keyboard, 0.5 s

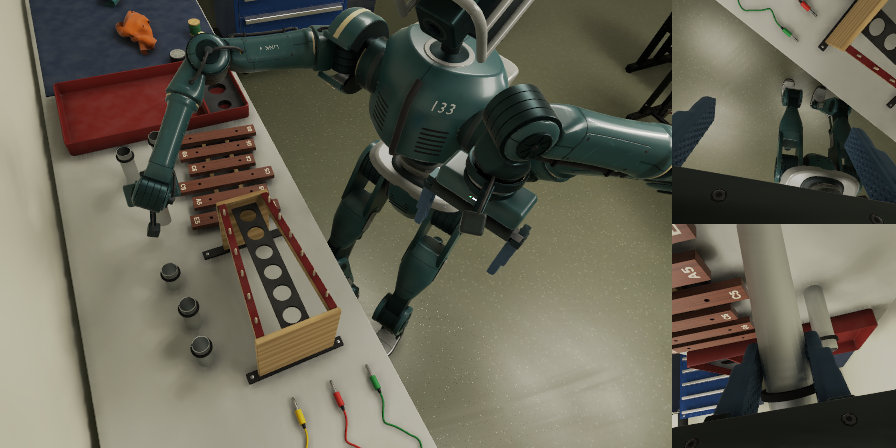R -351 875 724, -28 69 66, -92 0 -38, 35. L 220 506 362, 0 100 0, -76 0 65, 110. Base. Camera 1029, 8 80 59, 100 -10 0

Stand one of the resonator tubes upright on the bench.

R> d1 f29 s3 i10 q5 j5 x11
